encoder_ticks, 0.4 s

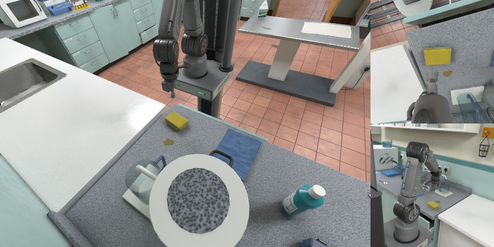R joints -3 8 16 118 -3 54 20, 428 113 1047, 0 0 -100, 0 100 0, 40. Torso joints 508. Base. Camera 846 481 1505, -52 -40 -76, -54 84 -7
2019,2142,2225,3390,2016,2667,2272,40,508,0,0,2048

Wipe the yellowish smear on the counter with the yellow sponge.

1995,2221,2223,3419,1984,2560,2315,40,508,0,0,2048
